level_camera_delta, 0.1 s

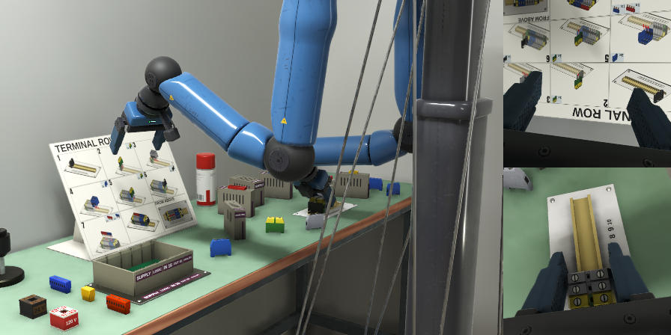R 204 453 1817, 42 70 57, 81 0 -59, 46. L -263 243 1482, -37 74 56, -83 0 -55, 94. Base. Camera 490, 0 20 98, 100 0 0

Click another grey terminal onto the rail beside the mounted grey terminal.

R500500500500500500516 L500500500 B500500500
